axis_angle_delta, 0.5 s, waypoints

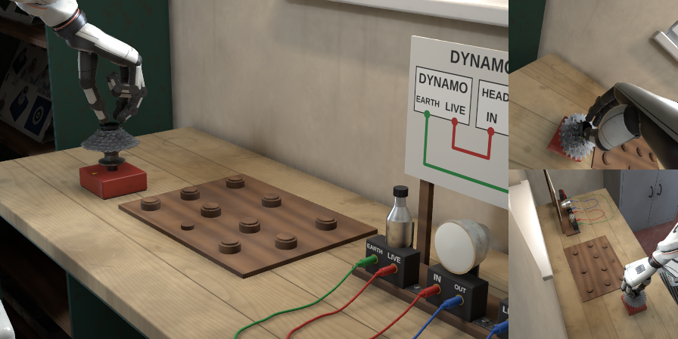R 472 299 160, -1 0 -100, 99 10 -1, 11, tips 22 51 176, 33 84 177, 9 84 177, -14 57 93, -30 55 84. Camera 16 -1311 581, 41 86 -31, 90 -43 -1

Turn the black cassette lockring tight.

position: -0.1 0.0 -1.4; rotation: 0.26 0.11 -0.96 1.6; gripper: 1.2; thumb: 0.0 -0.2 0.1; index: 0.0 -0.1 0.1; middle: 0.0 -0.1 0.1; ring: 0.0 0.0 0.1; little: 0.0 0.0 0.1
